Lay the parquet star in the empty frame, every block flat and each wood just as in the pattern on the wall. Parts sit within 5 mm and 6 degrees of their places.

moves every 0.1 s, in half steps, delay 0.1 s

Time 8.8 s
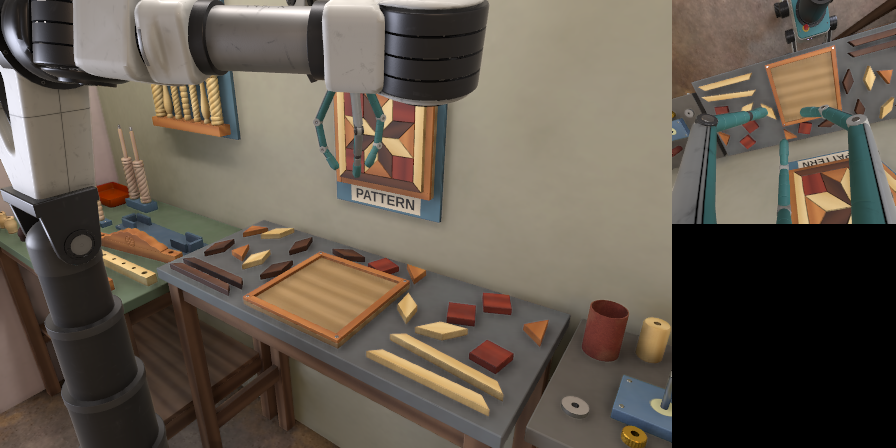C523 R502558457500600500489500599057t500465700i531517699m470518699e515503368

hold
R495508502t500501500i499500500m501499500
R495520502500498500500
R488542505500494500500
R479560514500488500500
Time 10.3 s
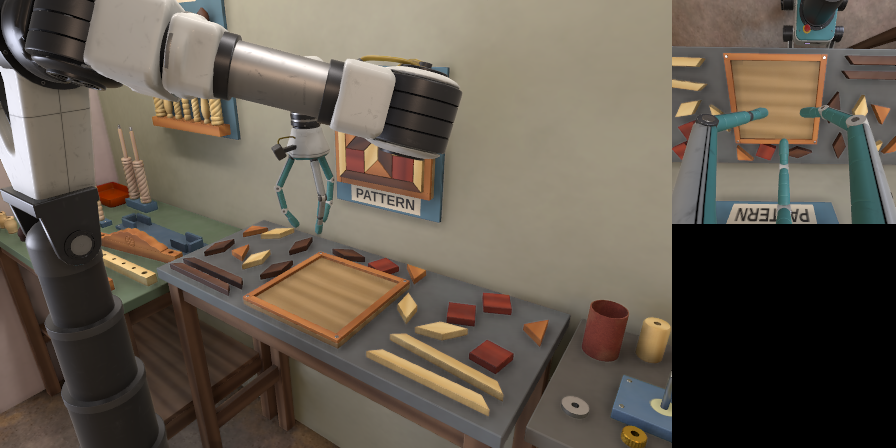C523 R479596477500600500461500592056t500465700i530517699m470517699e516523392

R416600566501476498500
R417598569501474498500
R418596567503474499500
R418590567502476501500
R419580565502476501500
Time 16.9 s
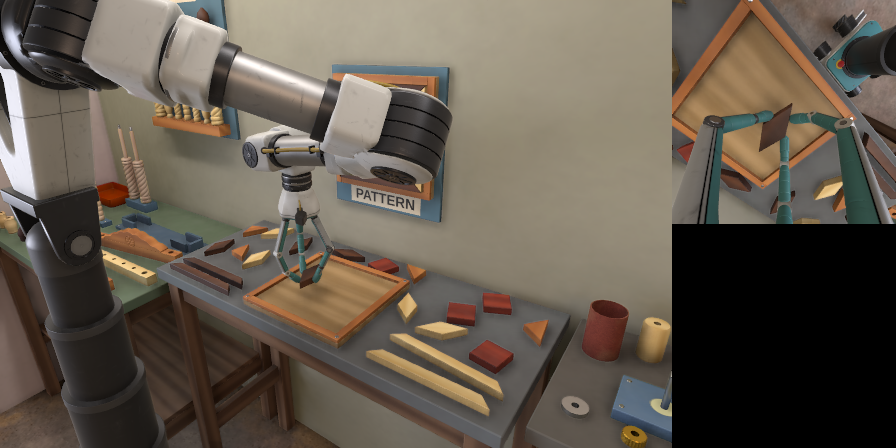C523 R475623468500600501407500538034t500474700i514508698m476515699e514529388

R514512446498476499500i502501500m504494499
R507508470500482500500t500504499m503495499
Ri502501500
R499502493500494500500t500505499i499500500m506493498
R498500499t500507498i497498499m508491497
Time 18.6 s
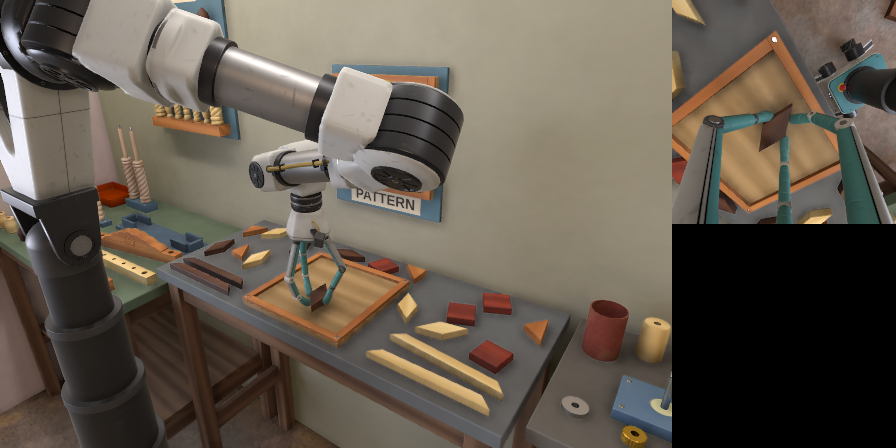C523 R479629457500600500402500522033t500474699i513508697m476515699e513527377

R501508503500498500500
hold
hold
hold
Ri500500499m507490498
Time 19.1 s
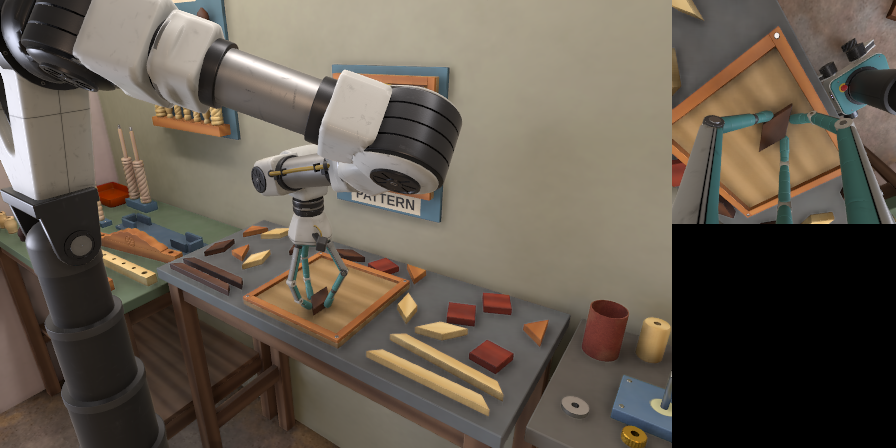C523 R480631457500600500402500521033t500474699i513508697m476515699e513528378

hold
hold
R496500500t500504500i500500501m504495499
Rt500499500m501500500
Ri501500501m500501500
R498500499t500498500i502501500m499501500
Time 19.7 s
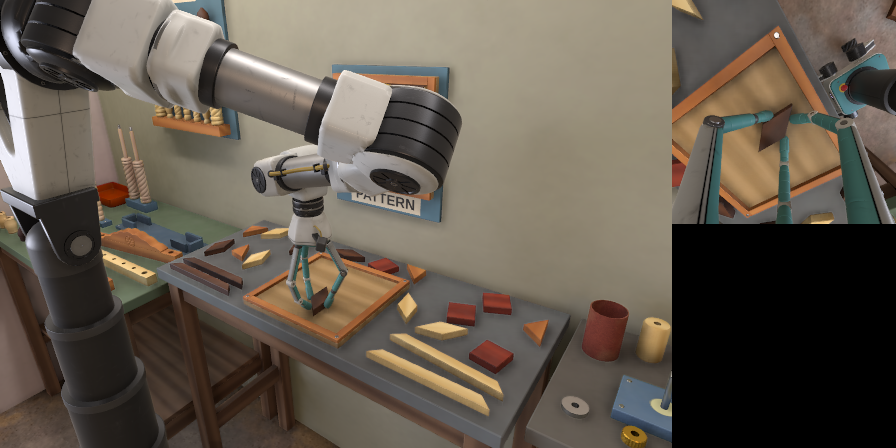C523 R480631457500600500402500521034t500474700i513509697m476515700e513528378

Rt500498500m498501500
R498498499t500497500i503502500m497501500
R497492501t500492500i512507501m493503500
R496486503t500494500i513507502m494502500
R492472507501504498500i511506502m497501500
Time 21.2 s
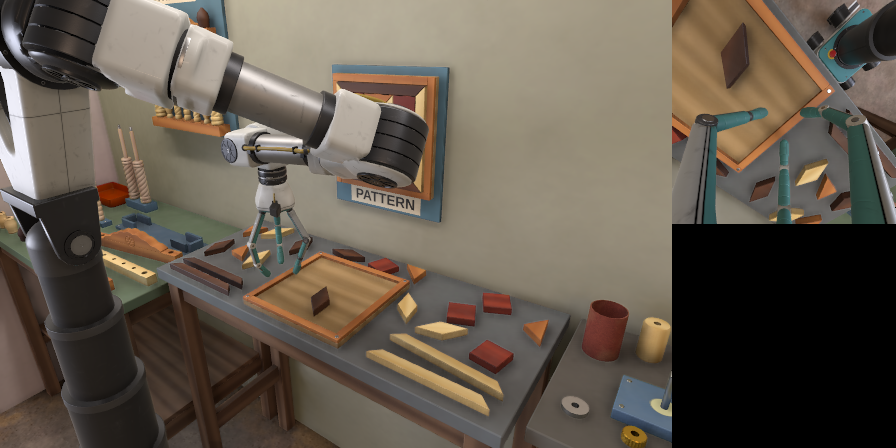C523 R459623485500600500408500540058t500465700i530518700m469518700e510537407

R405504619501520498500
R407510616501520498500
R411518609501520498500
R425522591502518501500
R441524570502518501500
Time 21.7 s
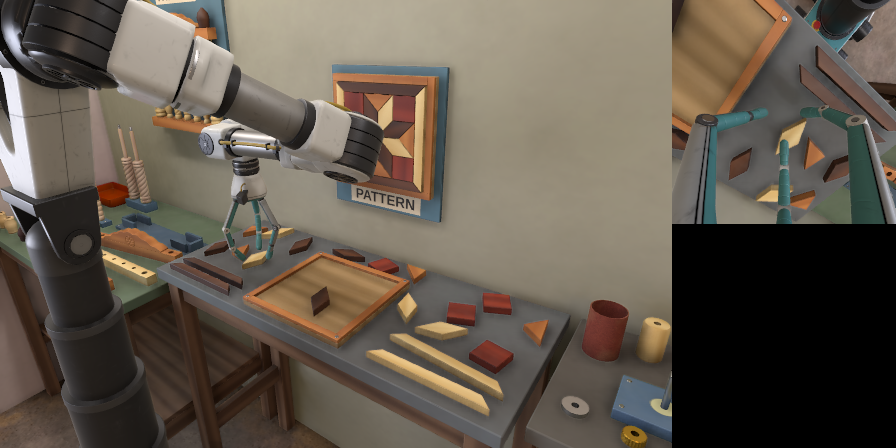C523 R442625508501600499415501552058t500465700i530518700m469518700e498544434

R462518545502516501500
R478512524
R490506510
R495502504503504499500
hold
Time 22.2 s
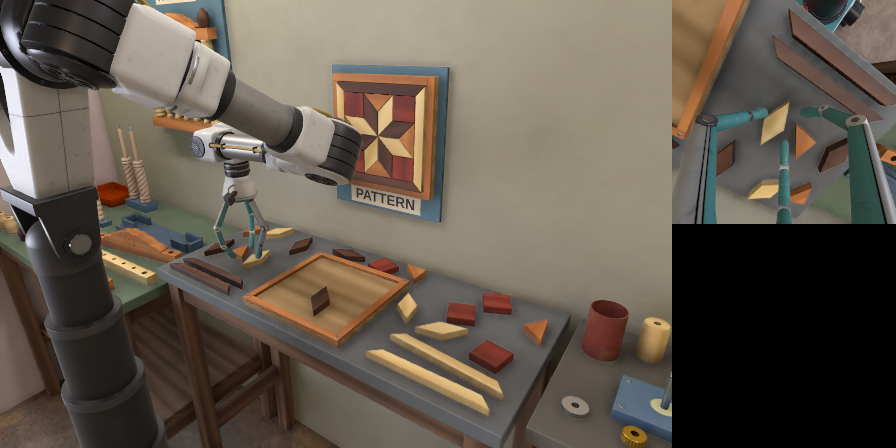C523 R436629515500600500419500559058t500465700i530518700m469518700e490547442

hold
R498498499500500500500
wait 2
R498508499
R498516499
R496524498
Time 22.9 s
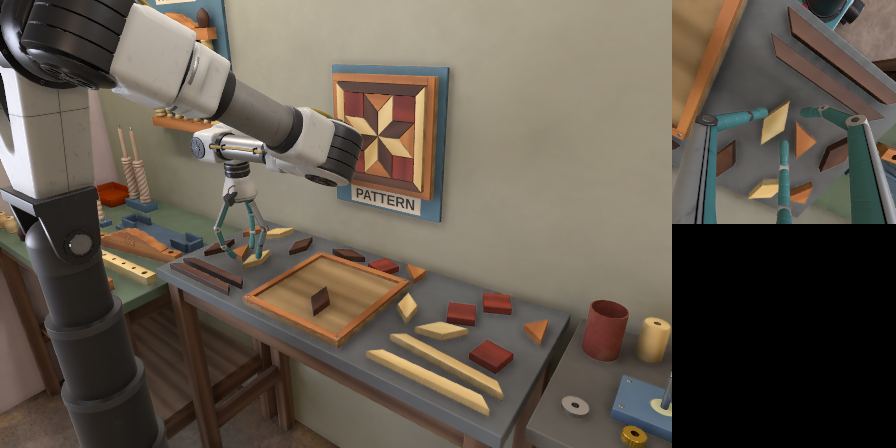C523 R436629515500600500420500559058t500465700i530518700m469518700e490548442

R497526501
R497522501
R497518501
hold
hold
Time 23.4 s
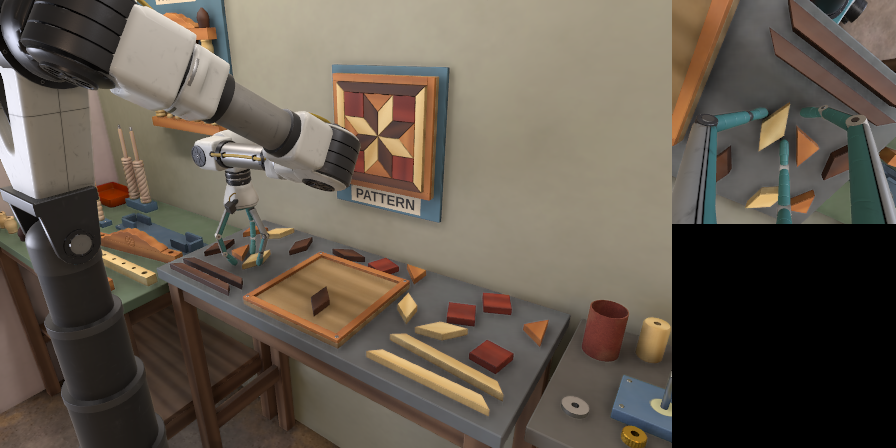C523 R436634515500600500419500559058t500465700i530518700m469518700e489550442

hold
hold
Rt500503500i497498500m503498500
Rt500509500i493496500m508495500
Rt500502499i498498499m503498499
Rt500507498i492495498m508495498
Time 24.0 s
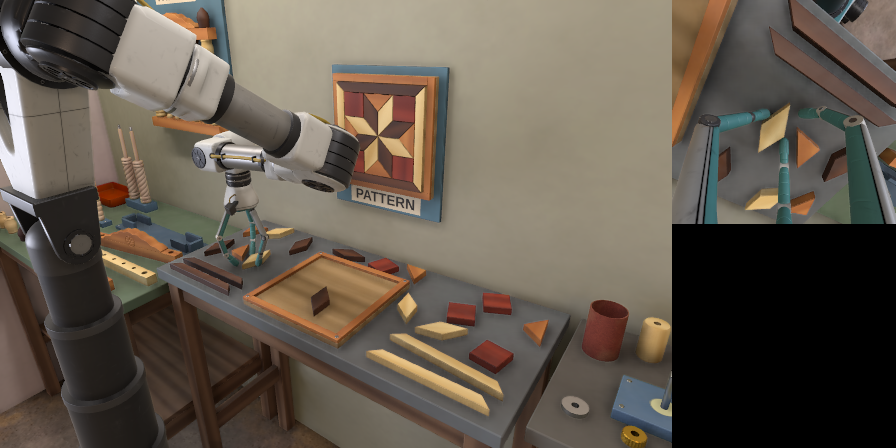C523 R436634515500600500419500559047t500471700i526515700m474515700e489550442

Rt500504500i497498500m503498500
Rt500503501m503498501
Rt500499501m501498500
Rt500504498i495497498m507495497
Rt500505498i493496498m508494497
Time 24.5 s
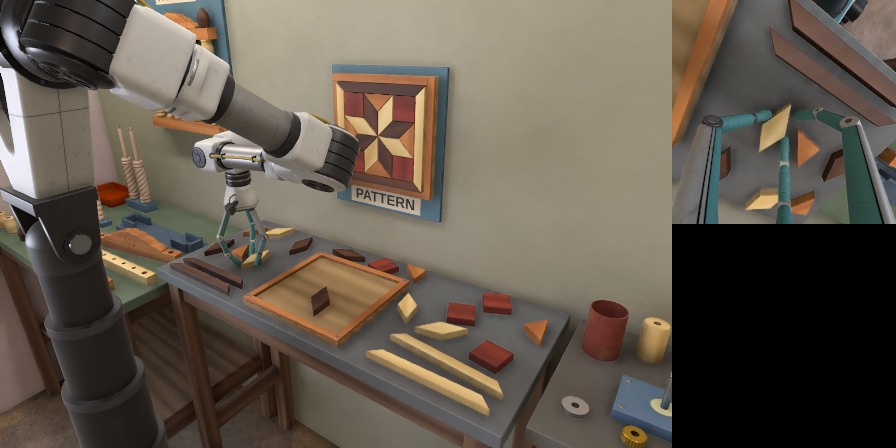C523 R436634515500600500419500559042t500472700i522513699m476514700e489550442

R498494499t500508498i492496498m508494498
R496486498
R501468494500504500500m506492499
R509454484500508500500m506491498
R524442465500512500500
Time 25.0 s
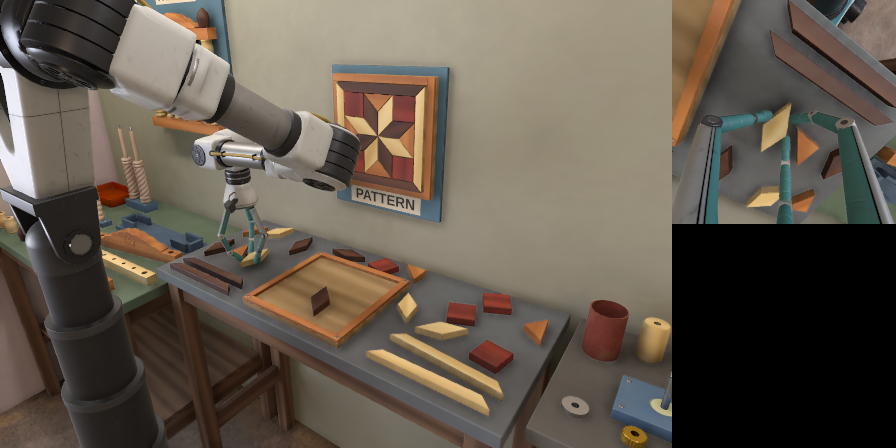C523 R436632515500600500420500560033t500474699i514508697m479515699e489550441

R539442441498516499500
R555454416498518499500e562476420
R567468398498520499500e566476397
R577482389500520500500m506490498e566476379
R579490384500520500500
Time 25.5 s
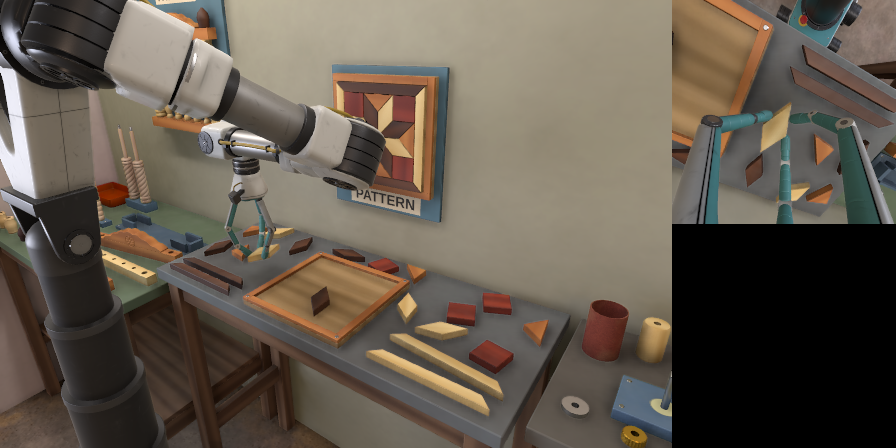C523 R445623502500600500427500568033t500473699i514508697m479515699e498546431

R581496380500520500500
R580498379498520499500
R578502383498520499500
R571506391498520499500
R560512407498520499500
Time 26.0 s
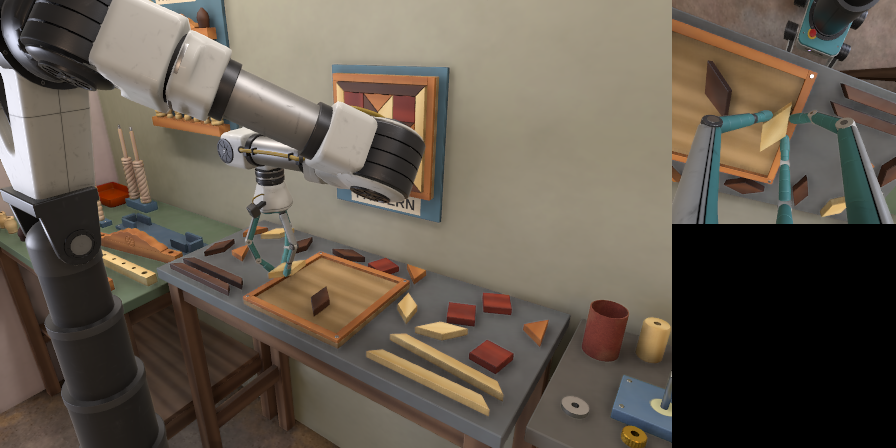C523 R461623479500600500437500578033t500473699i514508697m478514700e508541404

R547514427498520499500
R530512453498516499500
R516508475498512499500
R506504489500508500500
hold
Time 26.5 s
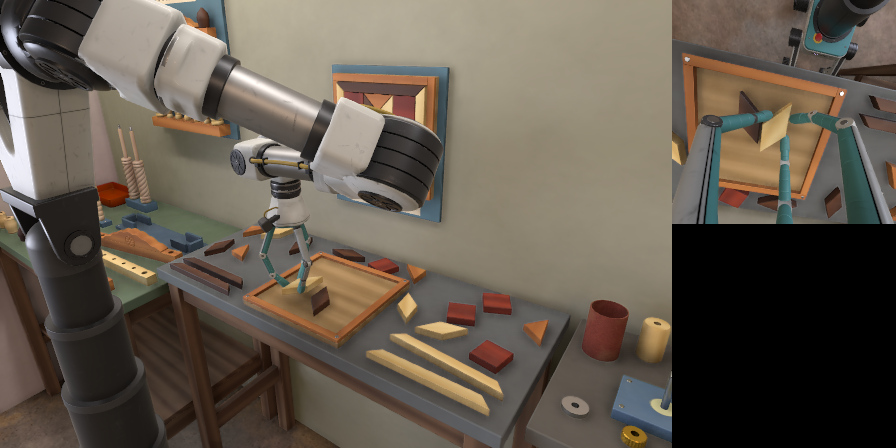C523 R469626467500600500446500584033t500473699i514508697m478514700e510538388

hold
hold
Rm506490497
hold
hold
R498504499500502500500
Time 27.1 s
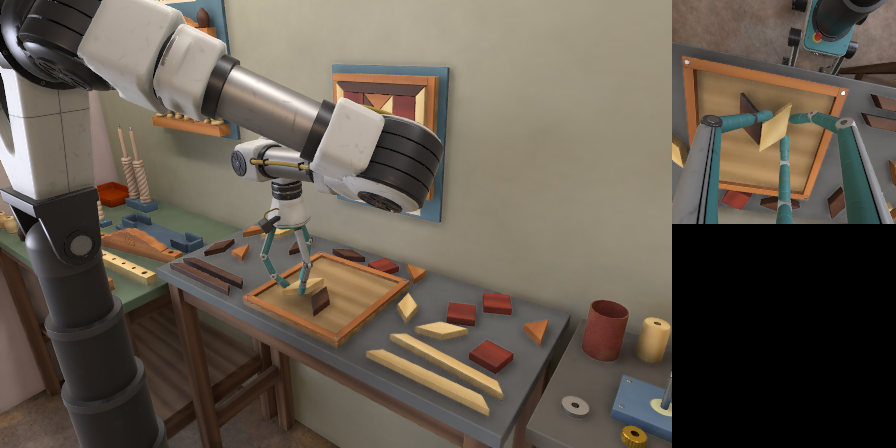C523 R470626467500600500447500585033t500473699i514508697m477514699e510538387

R498510499500504500500
R500518500
R500520500
R502520501
R502516501
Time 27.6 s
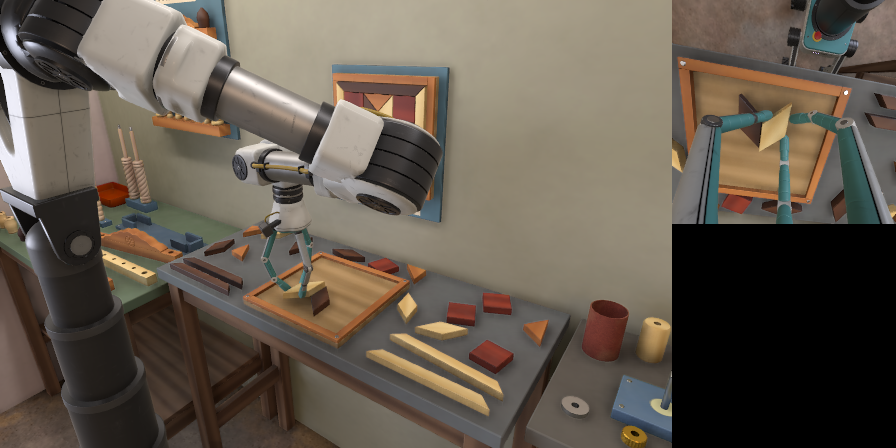C523 R470628467500600500449500586033t500473699i514508697m477514699e510539387

R503512499
R503508499
R500504500501498498500
hold
hold
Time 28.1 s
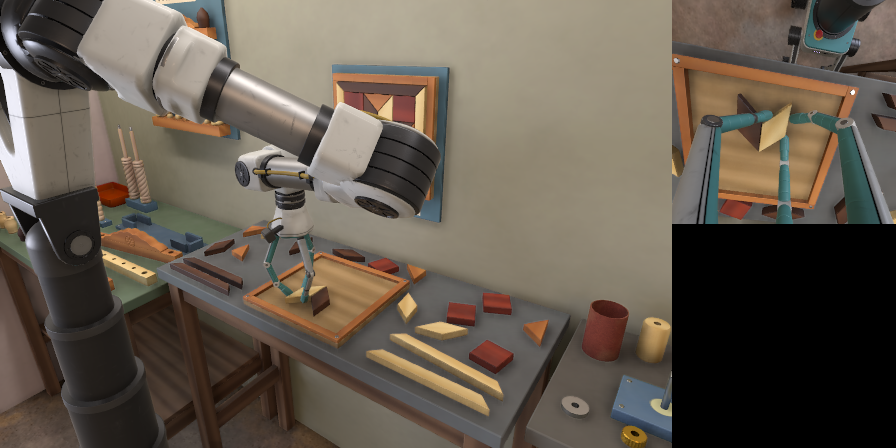C523 R471631467500600500449500586033t500473699i514508697m477514699e509539387

R497498501500500500500
hold
hold
R498500499t500504499m505493498
Rt500502500m502498500
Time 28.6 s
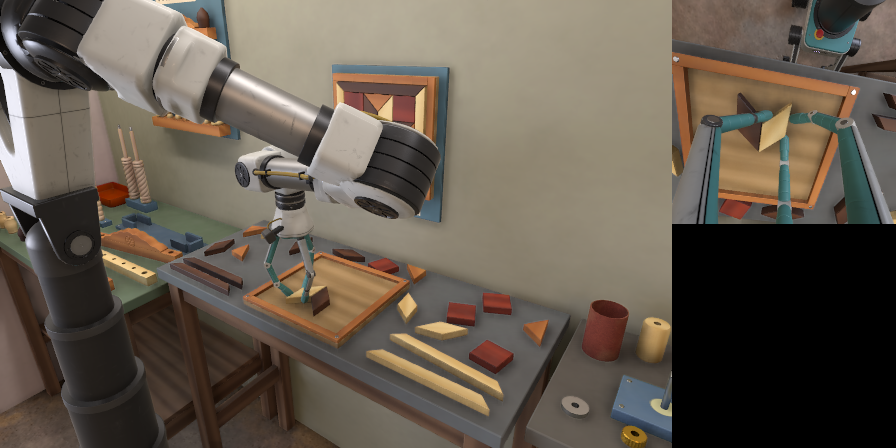C523 R471631467500600500448500586033t500473699i514508697m477514699e509539387

Rt500499500i501500500m499500500
R496500498t500499500i501501500m499501500
Rt500498500i502501500m498501500
Rt500498500i503502500m498501500
R497494501t500494500i507504501m495502500
R496486503t500494500i513507502m494502500
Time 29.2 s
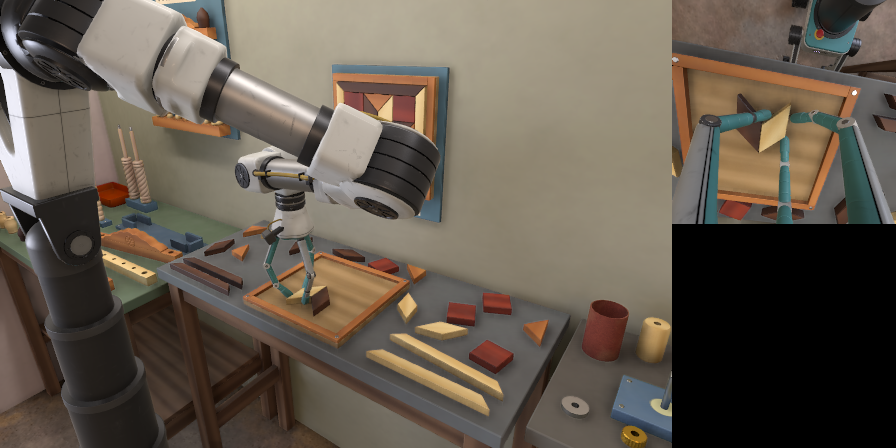C523 R471632467500600500448500586038t500471699i516509697m475516700e509540387

R492470507500498500500t500496500i512507502
R483458514500496500500
R467456532500492500500e507492538
R449460552500490500500i502501500
R429472575500488500500
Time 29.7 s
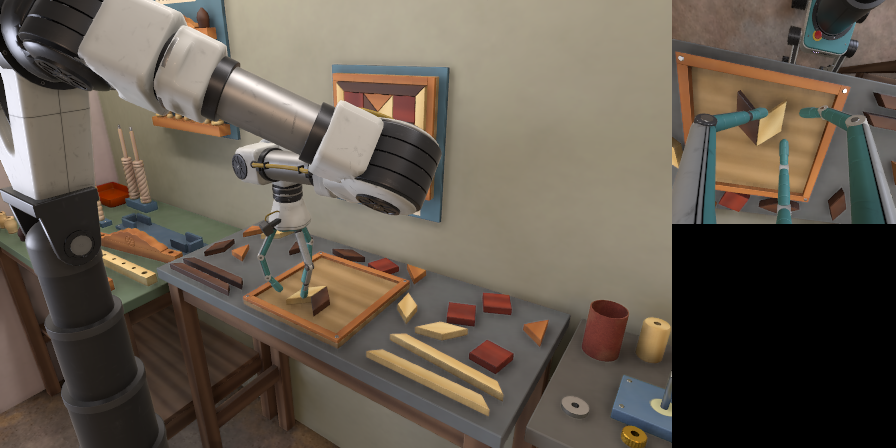C523 R469627469500600500447500585056t500465699i529517699m469518700e510539389

R413482592498488499500
R404490600498488499500
R398494606500488500500
R396496607500488500500
R396498607500488500500
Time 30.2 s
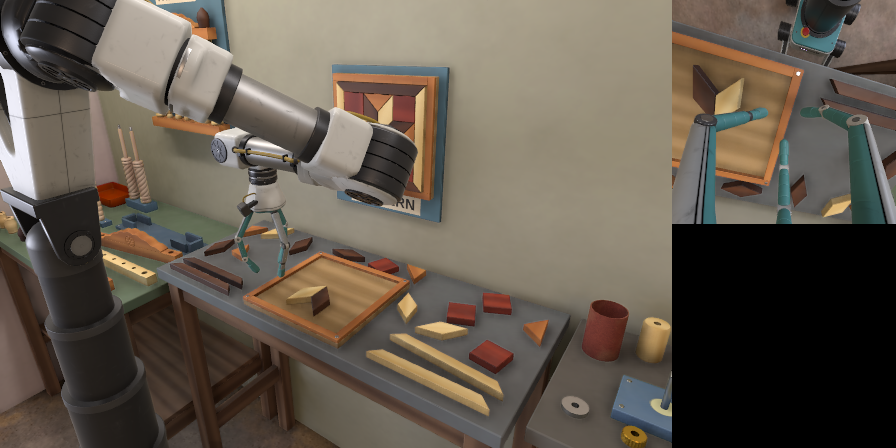C523 R454623486500600499440501580057t500465699i531518699m469518700e506544412

R396498607503488499500e438518626
R397498605503488499500
R397496605503486499500
R397498605500486500500
R396500607500488500500
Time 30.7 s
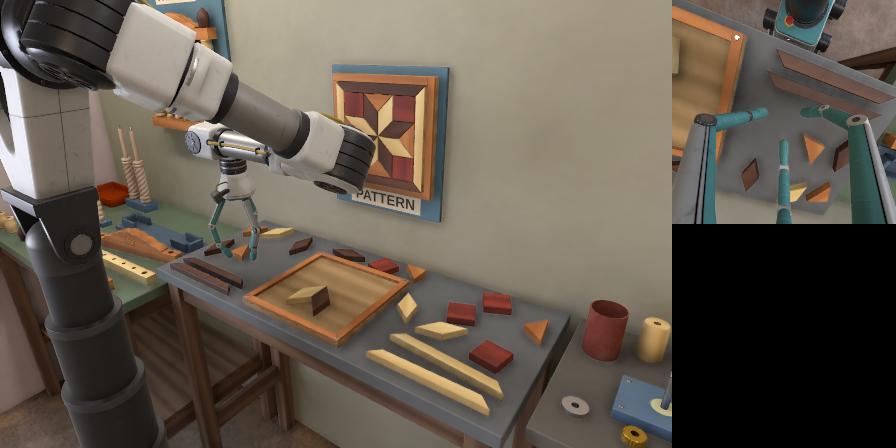C523 R435623506500600500434500575057t500465699i531518699m469518700e493549437

R396504607500488500500
R399510605502488501500
R406516597502488501500
R422522580502488501500
R439524562503488499500
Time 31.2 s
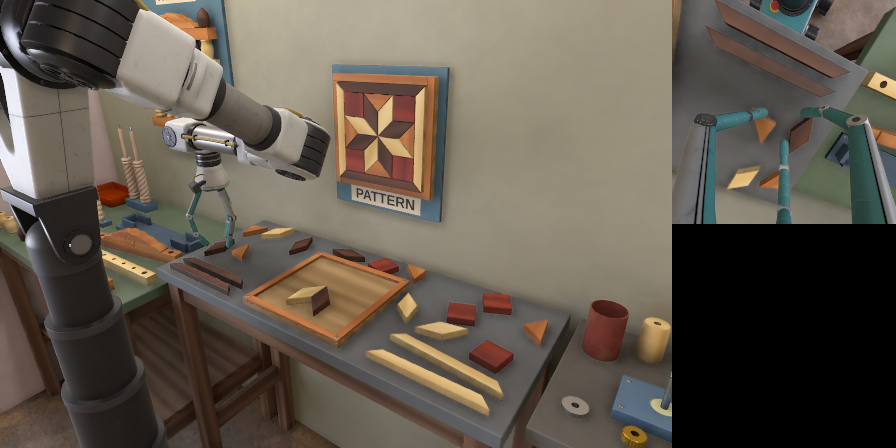C523 R416625527500600499428501569057t500465699i531518699m469518700e475549458

R460520540503490499500
R475514521503492499500
R488506509
hold
hold
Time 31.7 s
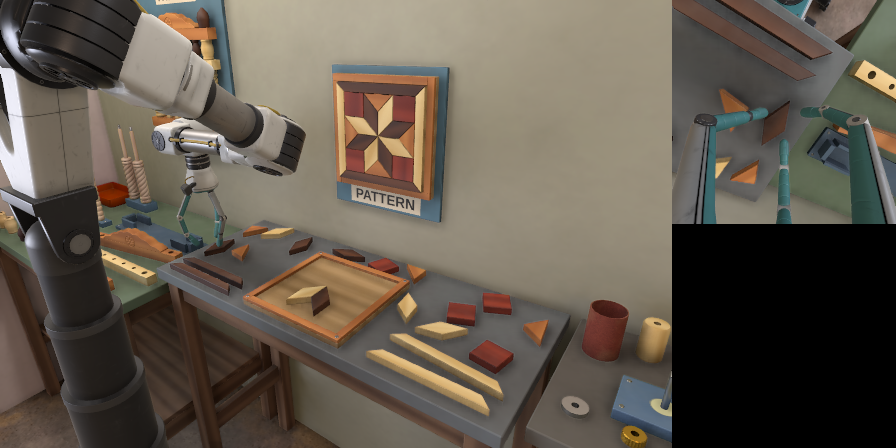C523 R408629535501600500424501564057t500465699i531518699m469518700e465549465

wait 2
R498506499
R498516499
R498524499
R498526499
R498522499
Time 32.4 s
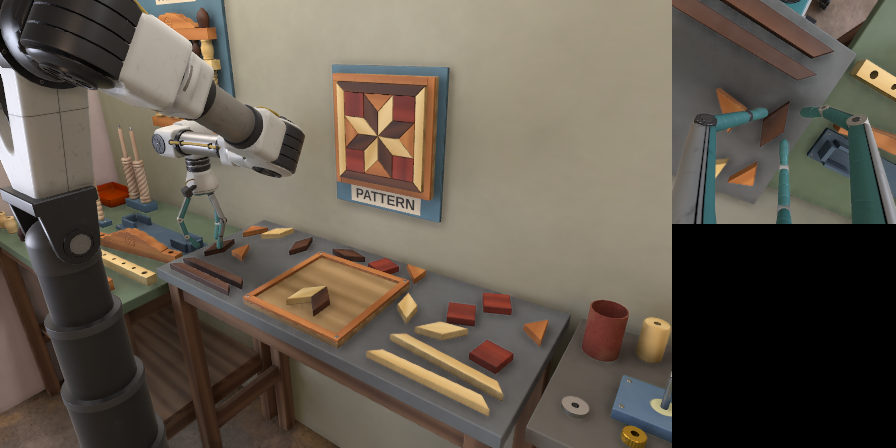C523 R408631536500600500423500564057t500465699i531518699m469518700e465550464

R498518499
hold
hold
hold
hold
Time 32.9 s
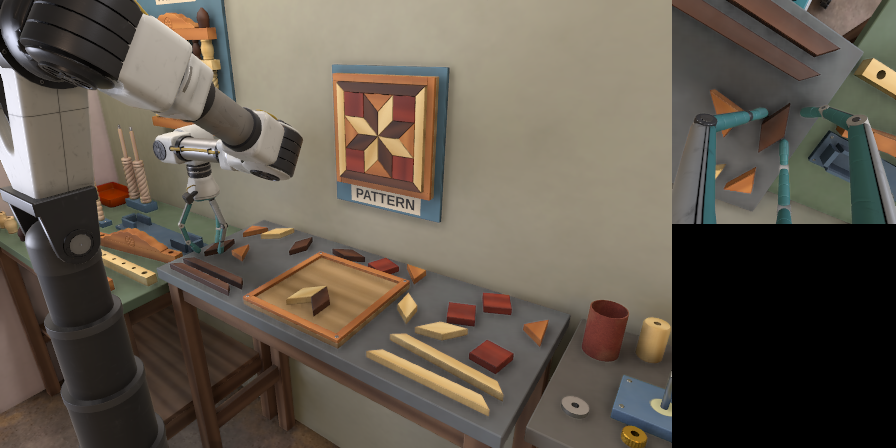C523 R408634536501600500423500564057t500465699i531518699m469518700e464551464

Rt500502500i498499500m503498500
Rt500508500i493496500m507496500
Rt500501500i499499500m502499500
Rt500505499i493496498m507496498
Rt500501500i499499500m502499500
Rt500504500i497498500m504498500
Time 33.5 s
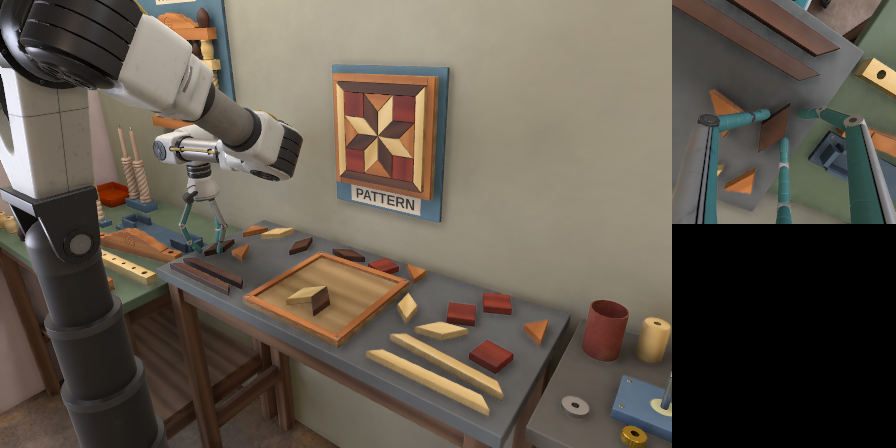C523 R408634536500600500423500564048t500469699i526515699m474515699e464551464

Rt500498501i498499501m498501501
hold
Rt500503500i497499500m504497499
Rt500508498i493496498m511494497
Rt500508498m510494497
